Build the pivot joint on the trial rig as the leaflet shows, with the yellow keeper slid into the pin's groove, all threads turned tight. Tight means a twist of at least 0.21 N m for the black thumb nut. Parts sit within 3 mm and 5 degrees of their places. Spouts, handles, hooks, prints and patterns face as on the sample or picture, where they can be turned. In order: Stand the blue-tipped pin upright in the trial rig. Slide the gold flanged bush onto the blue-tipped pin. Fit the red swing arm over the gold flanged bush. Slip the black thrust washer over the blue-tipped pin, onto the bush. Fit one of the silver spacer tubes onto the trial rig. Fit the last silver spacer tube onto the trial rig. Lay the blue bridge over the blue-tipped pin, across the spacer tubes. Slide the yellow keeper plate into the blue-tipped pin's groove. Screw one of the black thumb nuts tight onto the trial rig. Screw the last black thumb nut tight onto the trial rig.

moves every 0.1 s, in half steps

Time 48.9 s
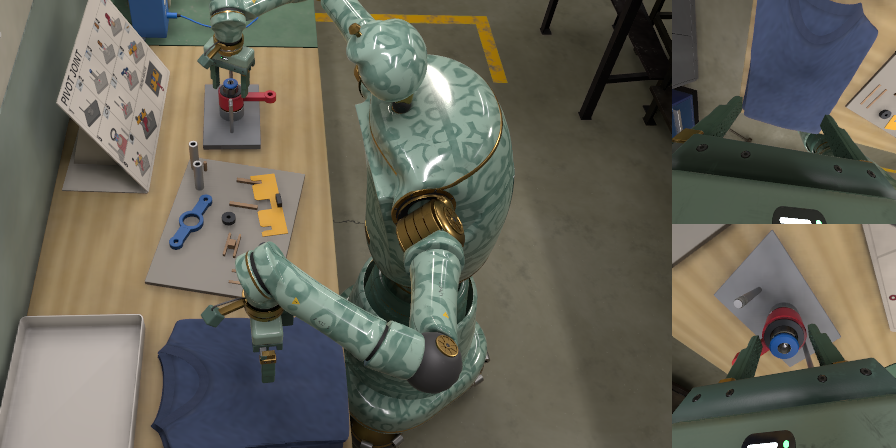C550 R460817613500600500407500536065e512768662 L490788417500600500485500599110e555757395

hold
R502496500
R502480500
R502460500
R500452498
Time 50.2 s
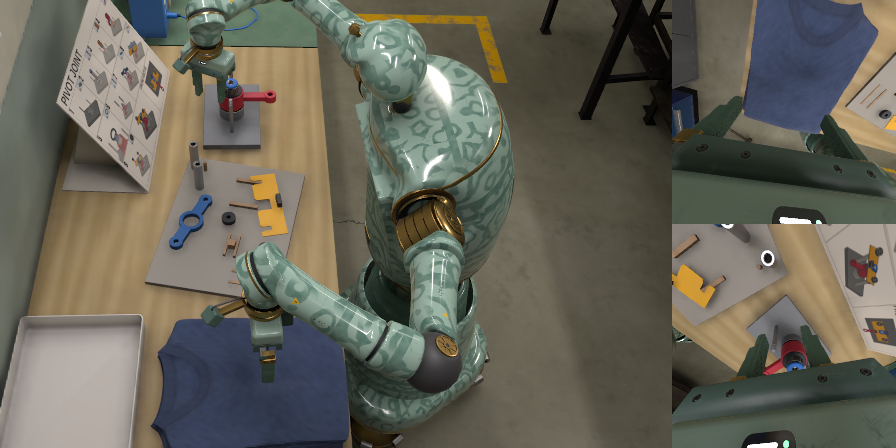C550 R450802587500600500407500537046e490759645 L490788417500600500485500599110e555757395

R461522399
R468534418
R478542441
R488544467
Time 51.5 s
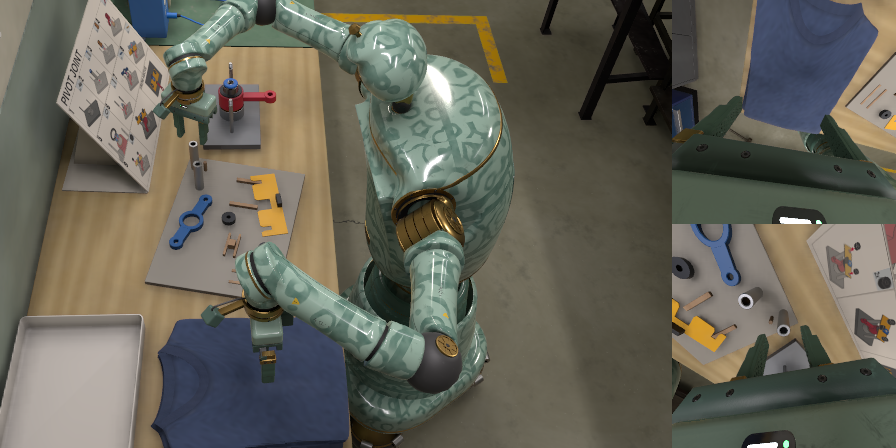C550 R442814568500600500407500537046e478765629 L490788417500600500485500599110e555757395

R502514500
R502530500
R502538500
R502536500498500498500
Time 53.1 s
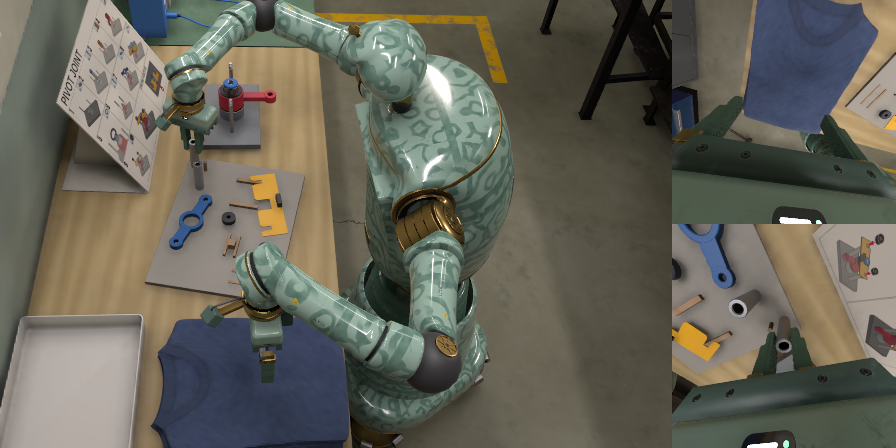C550 R442821568501600499407502537019e478769630 L490788417500600500485500599110e555757395

R502416504
R504396506
R507386508
R511386513
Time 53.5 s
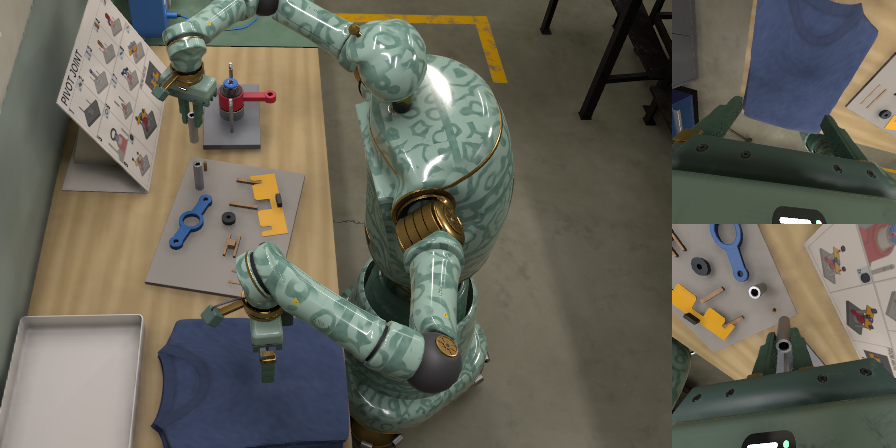C550 R443800569501600499407501537019e479758629 L490788417500600500485500599110e555757395

R516388521
R522394531500502502500
R527408540
R534428550
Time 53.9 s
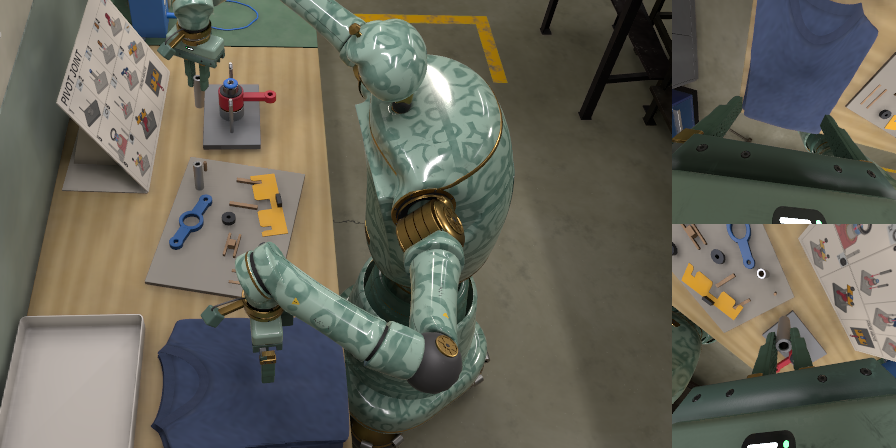C550 R447779576500600499407500537019e485746632 L490788417500600500485500599110e555757395

R538454557
R543478565
R545506571
R547528571
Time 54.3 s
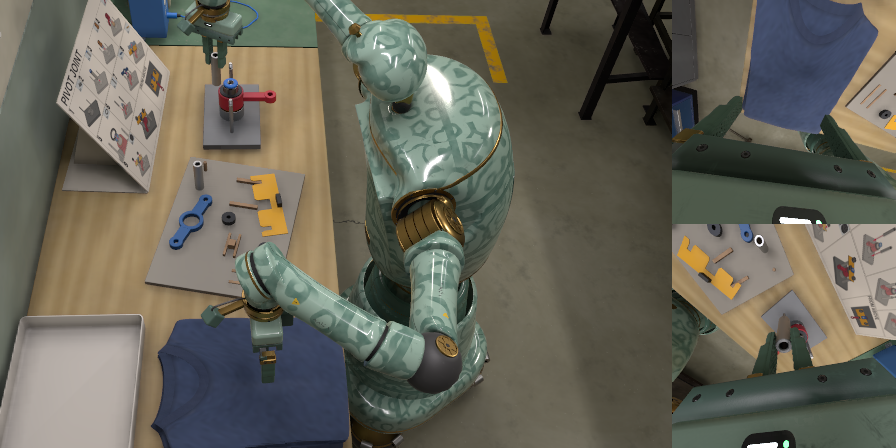C550 R456777589500600499407500537019e494745643 L490788417500600500485500599110e555757395

R538544559
R527548542
R516544523
R507532510
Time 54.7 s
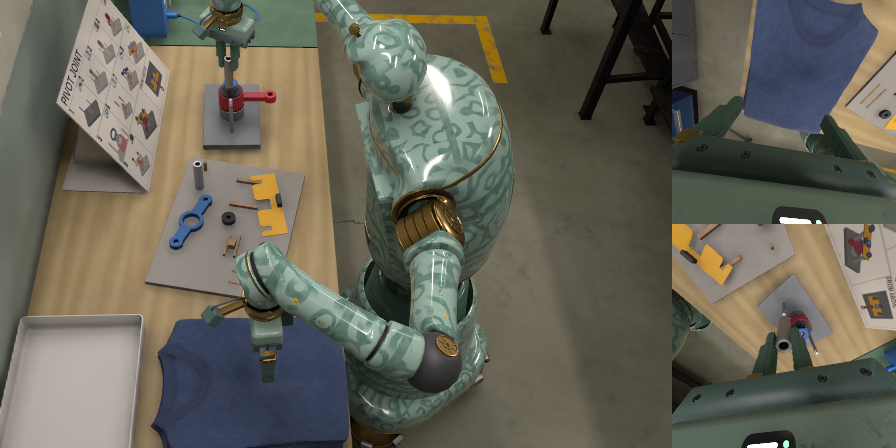C550 R461786597500600499407501537019e501752652 L490788417500600500485500599110e555757395

R502518502
hold
hold
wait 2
R502508500
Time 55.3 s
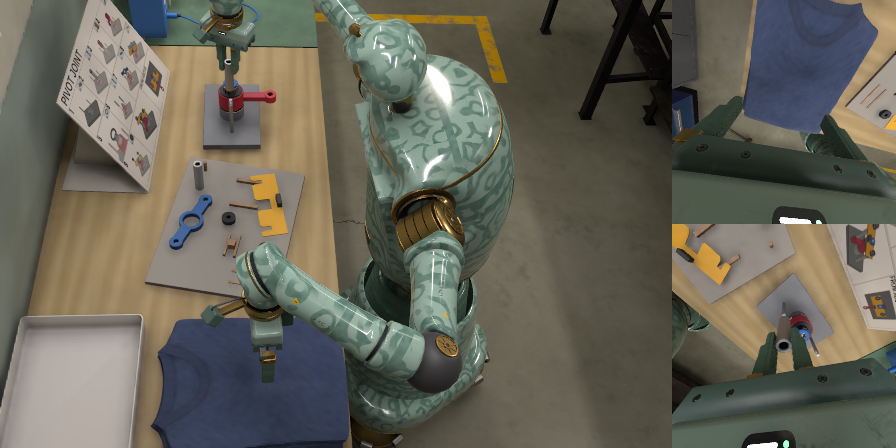C550 R461788597500600499407501537019e502753653 L490788417500600500485500599110e555757395

R502518500
R502524500502498500500
R502524498
R502524498
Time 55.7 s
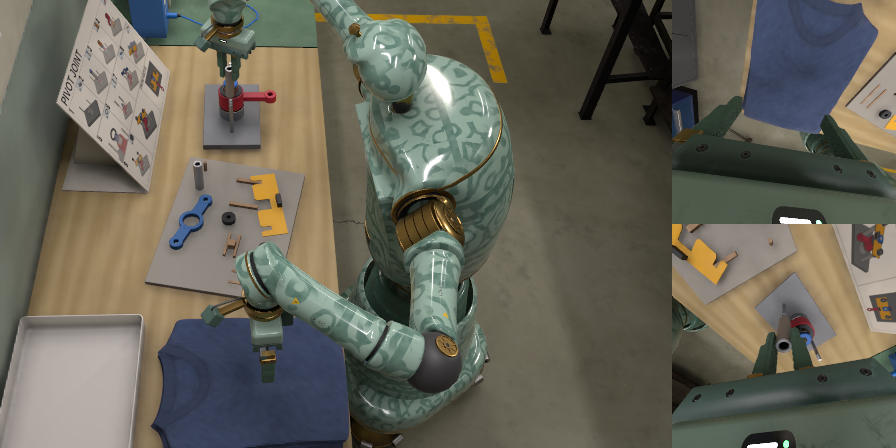C550 R461792597500600500407500536019e501755653 L490788417500600500485500599110e555757395

R502524500
R502524500
R500524500
R500526500
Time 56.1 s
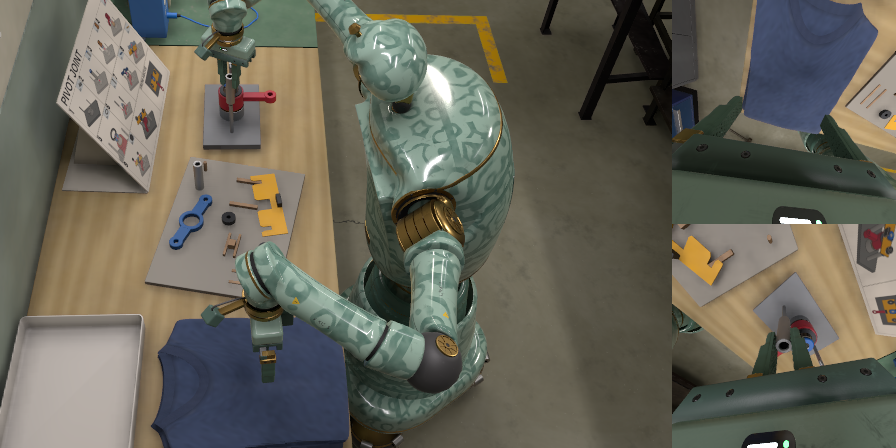C550 R461798597500600500407500537019e501758654 L490788417500600500485500599110e555757395

R500534500
R502544500
R502552500
R502554500
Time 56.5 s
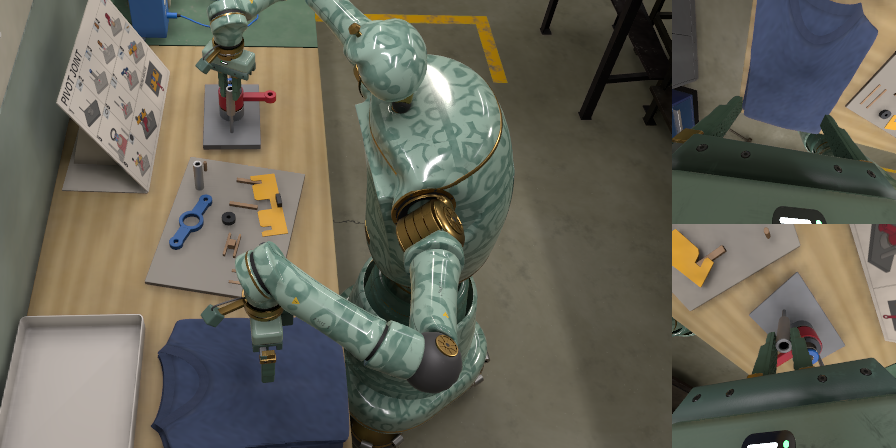C550 R461808597500600500407500537019e502762655 L490788417500600500485500599110e555757395

R500554500
R500554500
R502552500
R502540498
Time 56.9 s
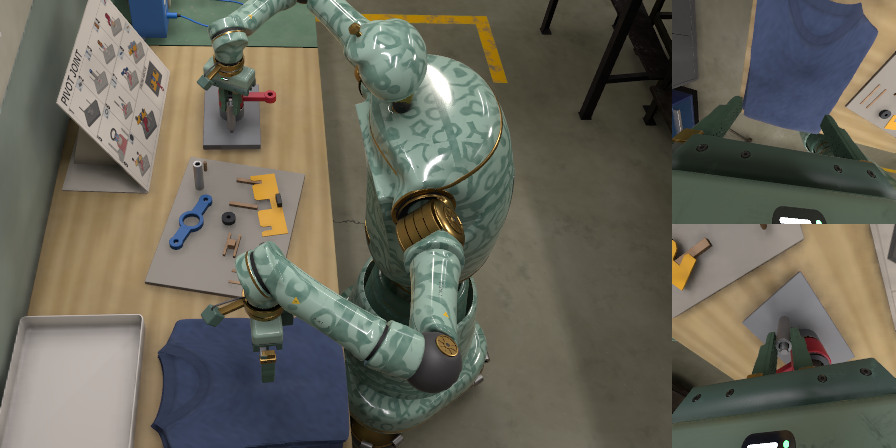C550 R462820597500600500407500537019e502767656 L490788417500600500485500599110e555757395

R502526498
R502510498
R502502498
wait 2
R500498500
hold
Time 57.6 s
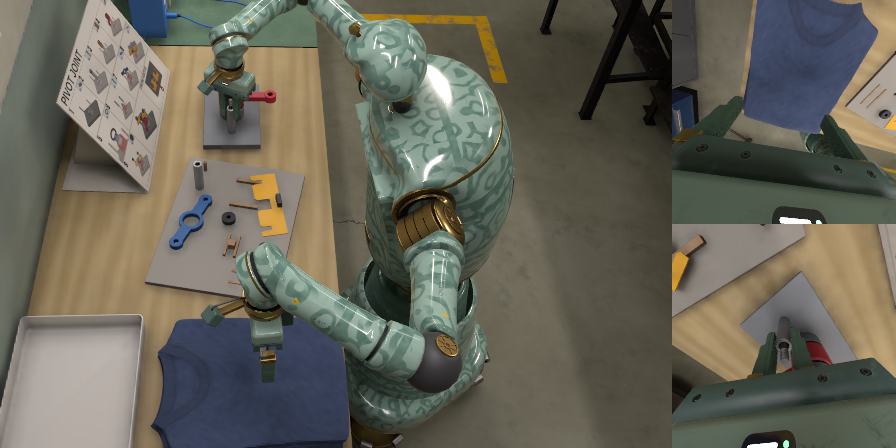C550 R461822597500600500407500537019e502768656 L490788417500600500485500599110e555757395

hold
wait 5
R502500500500500500514
hold
hold
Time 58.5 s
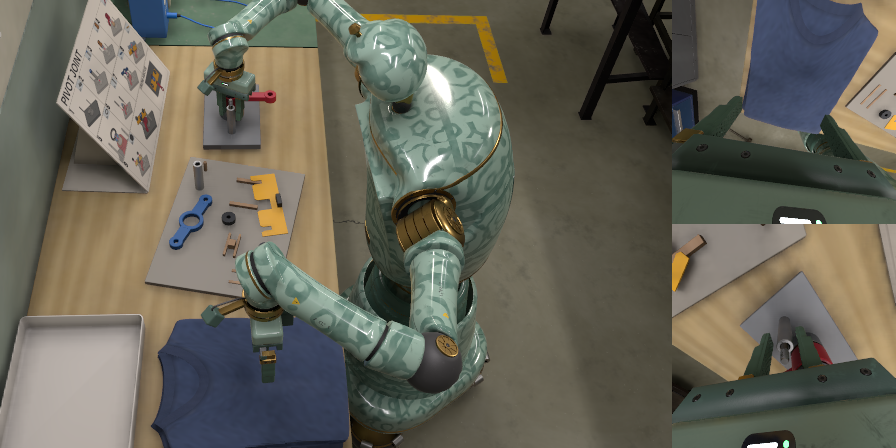C550 R462822597501600500407501537033e502768656 L490788417500600500485500599110e555757395

R500498500
R500494500
R500480500
R502464500
R502446500
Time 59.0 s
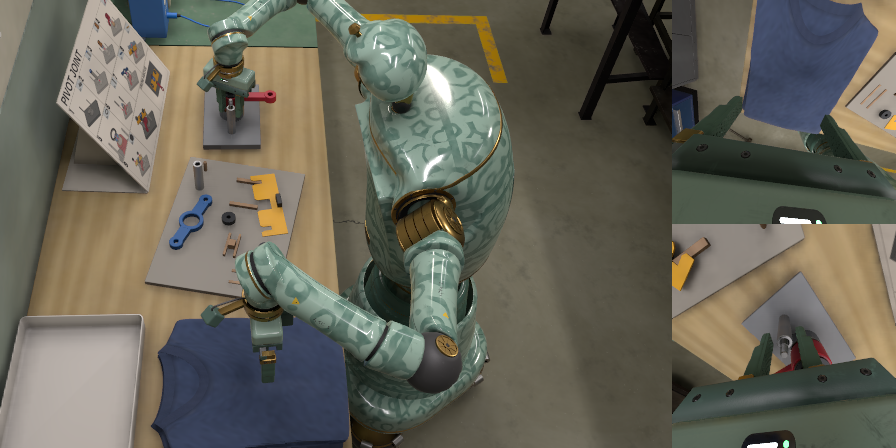C550 R461818597500600500407500537033e502767656 L490788417500600500485500599110e555757395

R502438498
R499446492
R495460482500500500513
R487474463
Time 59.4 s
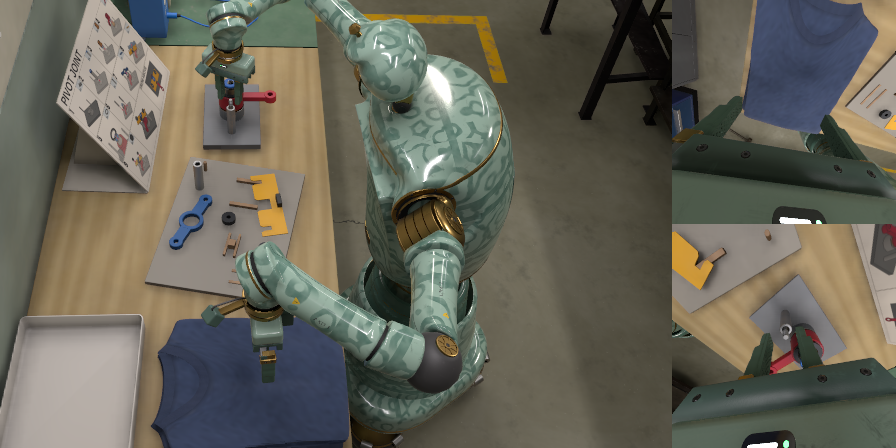C550 R461808595500600500407500537036e500763654 L490788417500600500485500599110e555757395

R482482441
R476488419
R471494406
R467502400
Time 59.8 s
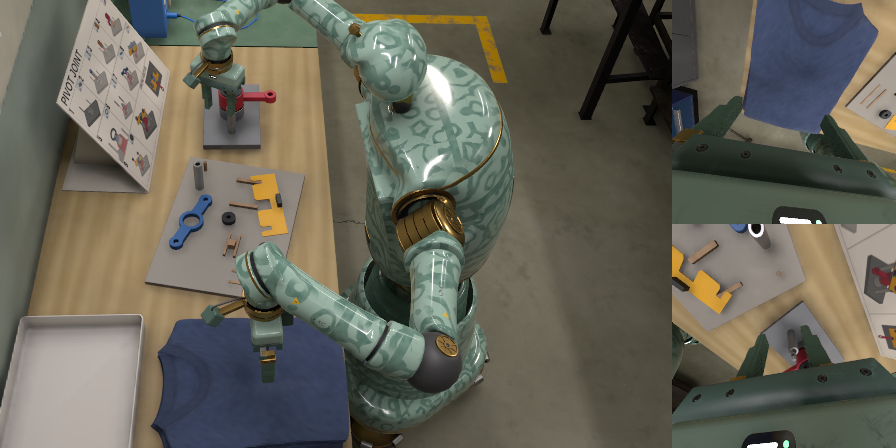C550 R456805580501600500407501537046e488760642 L490788417500600500485500599110e555757395

R467508400
R469516402
R472520410
R477524425
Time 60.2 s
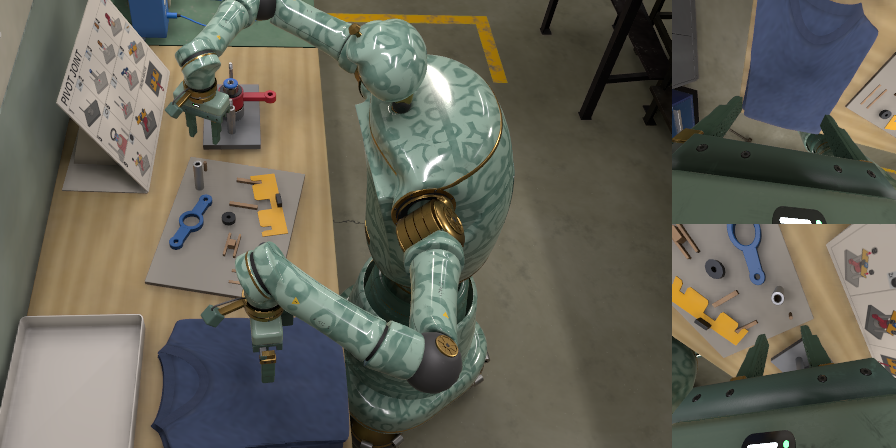C550 R449808560501600501407501537046e476760625 L490788417500600500485500599110e555757395

R482528445
R490530471
R495526488
R500514498
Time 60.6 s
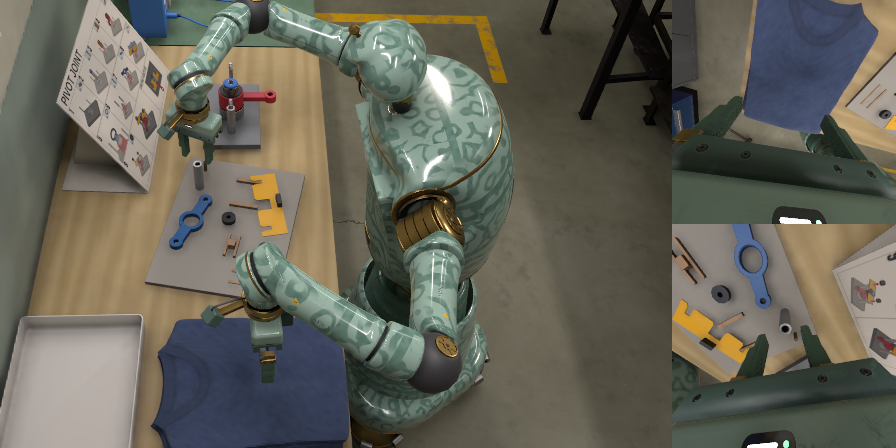C550 R446814552501600500407501537046e473763618 L490788417500600500485500599110e555757395

R500504500
hold
hold
hold
R500514500
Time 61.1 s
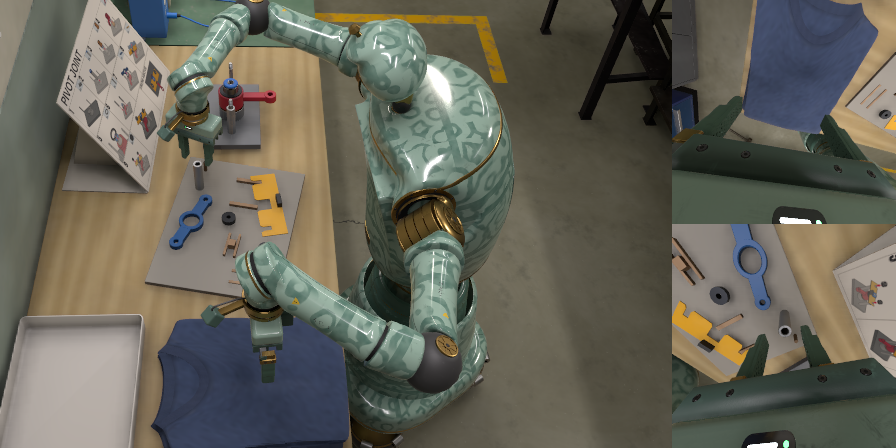C550 R446815552500600500407500537046e473763618 L490788417500600500485500599110e555757395

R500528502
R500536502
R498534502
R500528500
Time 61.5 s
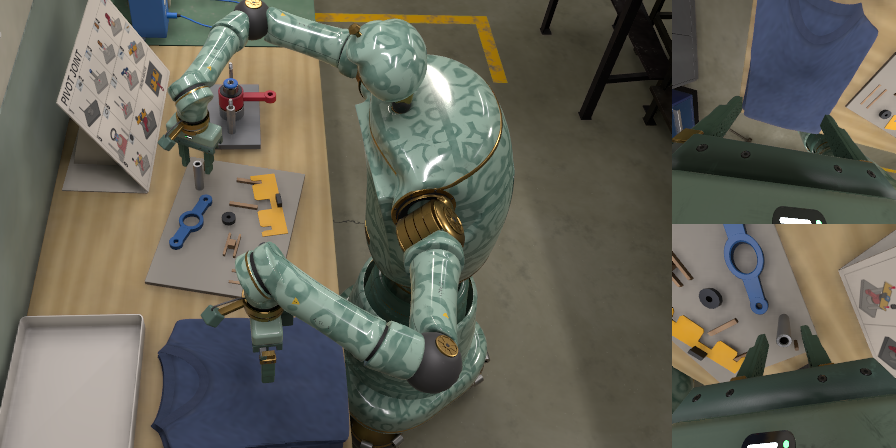C550 R446822552501600500407501537046e473767618 L490788417500600500485500599110e555757395

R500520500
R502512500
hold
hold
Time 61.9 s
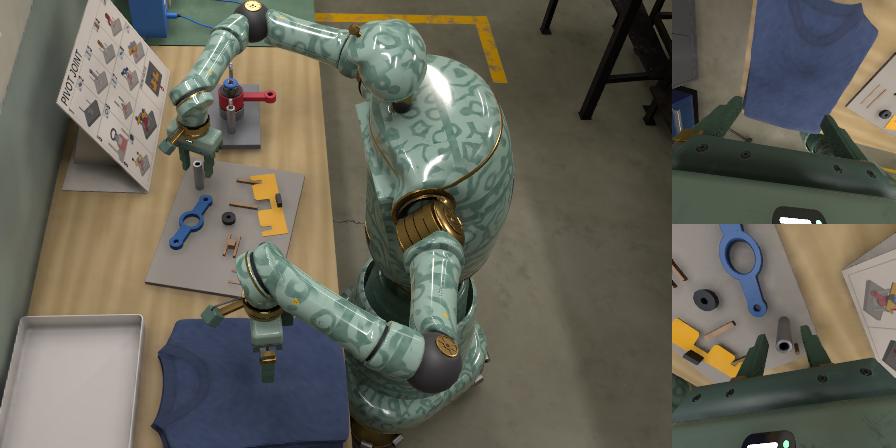C550 R446824552501600500407501537046e472769618 L490788417500600500485500599110e555757395

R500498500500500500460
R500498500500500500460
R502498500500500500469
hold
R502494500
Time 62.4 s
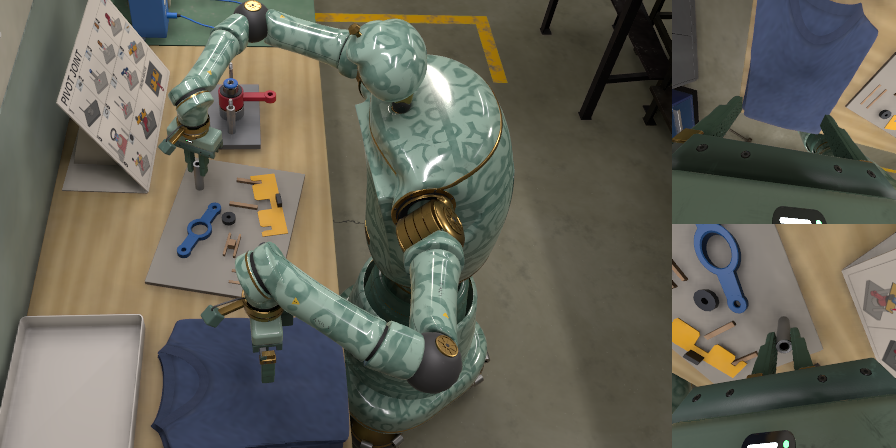C550 R446824552501600500407501537020e472769618 L490788417500600500485500599110e555757395

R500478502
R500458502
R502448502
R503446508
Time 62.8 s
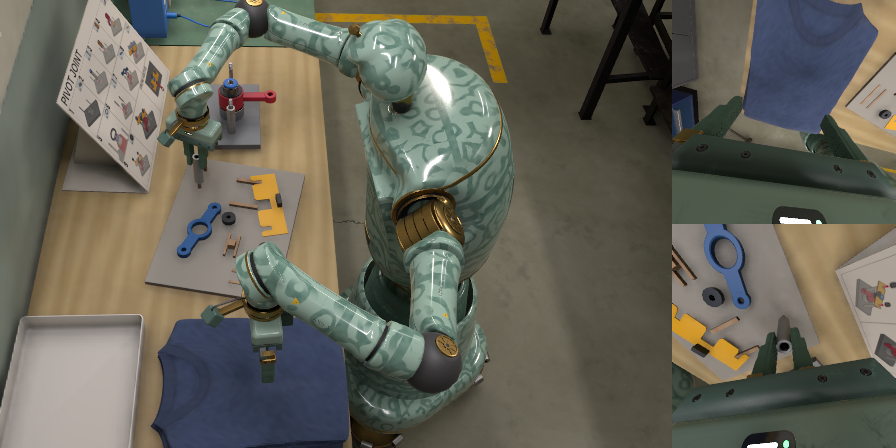C550 R446817552501600500407501537020e473765618 L490788417500600500485500599110e555757395

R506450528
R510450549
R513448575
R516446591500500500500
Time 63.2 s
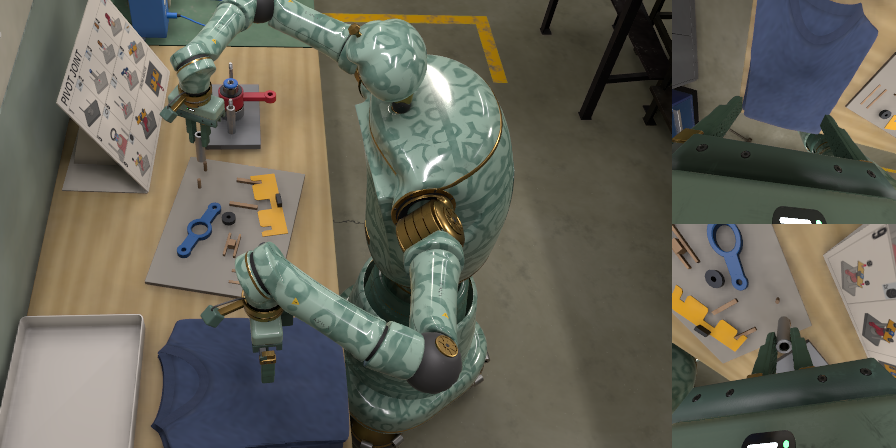C550 R448807562500600500407500537020e477759626 L490788417500600500485500599110e555757395

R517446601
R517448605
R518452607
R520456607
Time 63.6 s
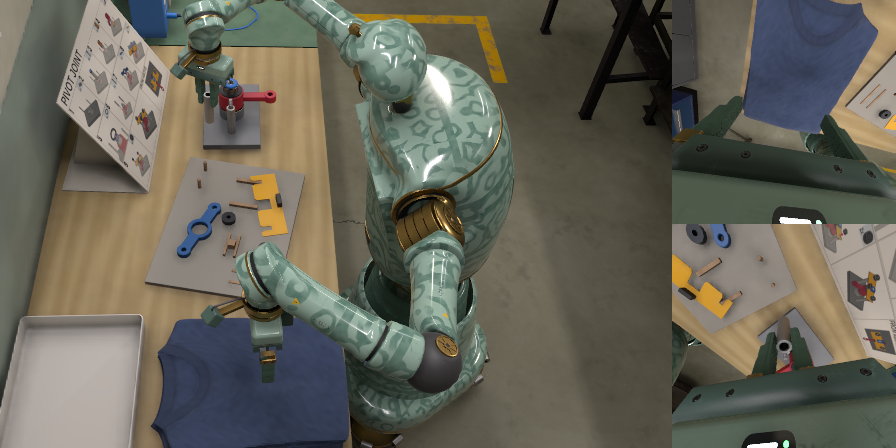C550 R451797583500600499407500536020e489755642 L490788417500600500485500599110e555757395

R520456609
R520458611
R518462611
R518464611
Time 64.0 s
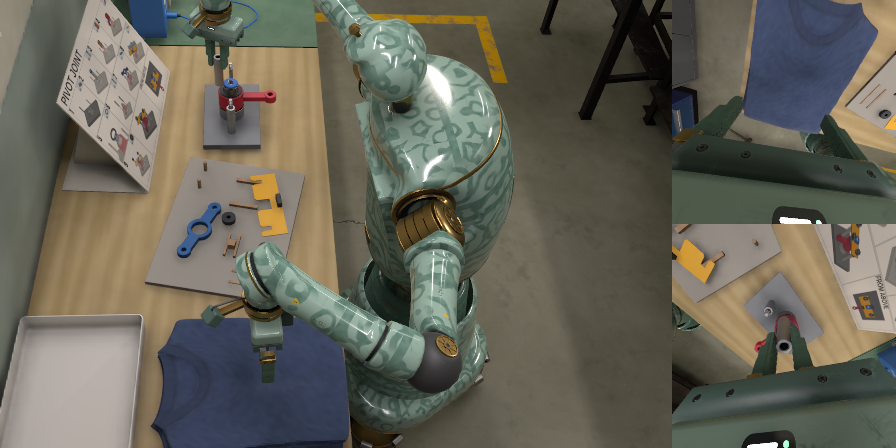C550 R455788605500600499407500536020e504754654 L490788417500600500485500599110e555757395

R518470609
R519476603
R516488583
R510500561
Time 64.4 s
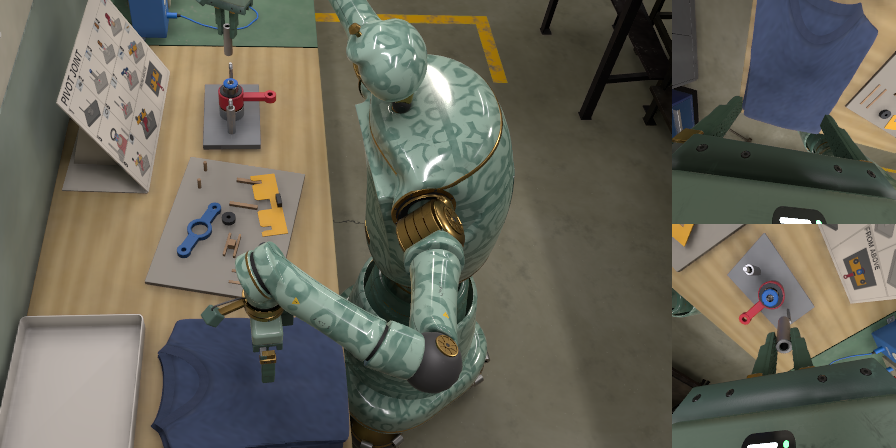C550 R458784624500600499407500536020e515756661 L490788417500600500485500599110e555757395

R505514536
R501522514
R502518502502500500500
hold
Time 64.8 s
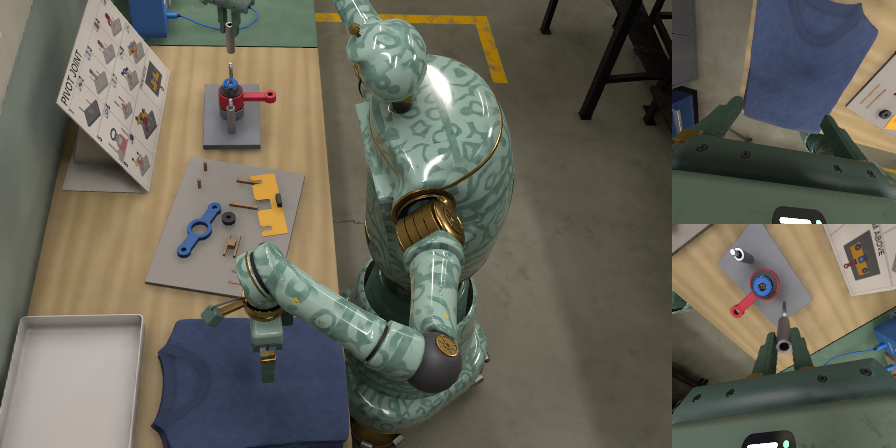C550 R459788630500600500407500536020e517759663 L490788417500600500485500599110e555757395

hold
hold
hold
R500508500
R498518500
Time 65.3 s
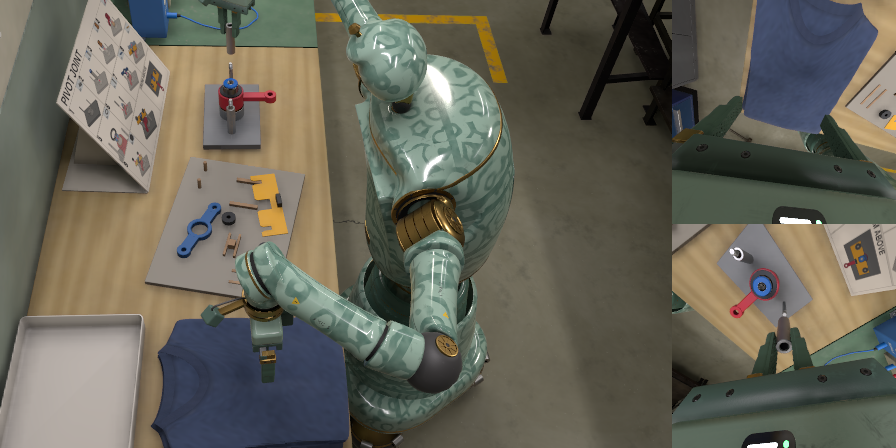C550 R459788630500600500407500536020e517759663 L490788417500600500485500599110e555757395

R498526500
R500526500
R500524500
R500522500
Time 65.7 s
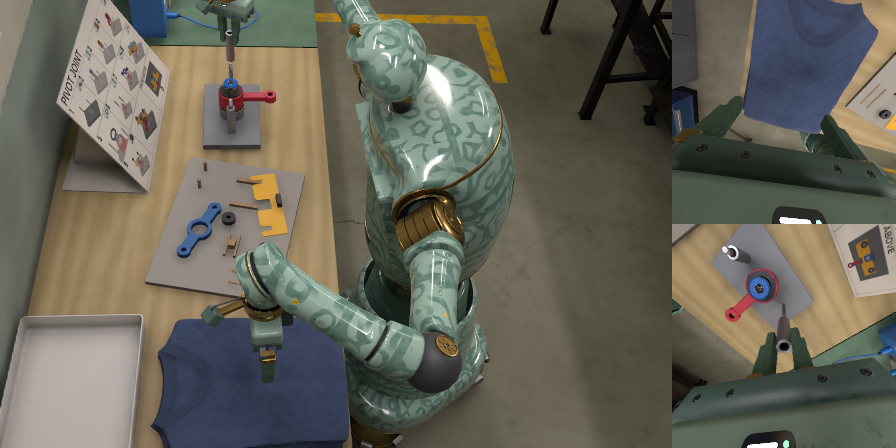C550 R459794630500600500407500536020e518762663 L490788417500600500485500599110e555757395

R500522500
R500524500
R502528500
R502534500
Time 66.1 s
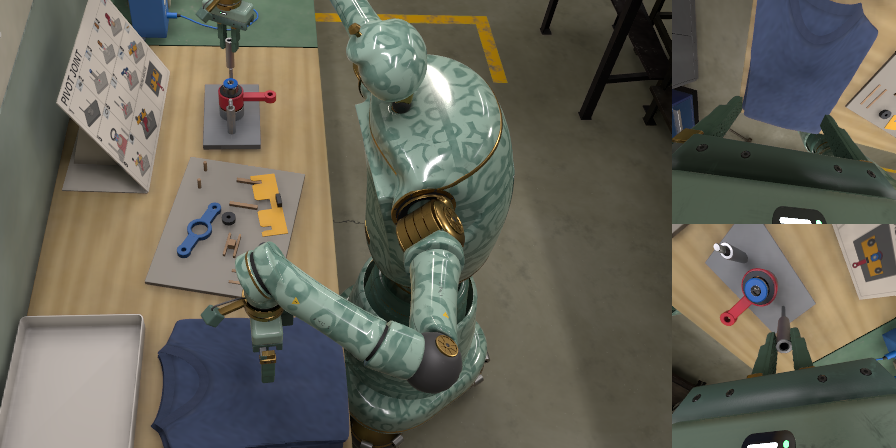C550 R458800630500600500407500536020e518764664 L490788417500600500485500599110e555757395

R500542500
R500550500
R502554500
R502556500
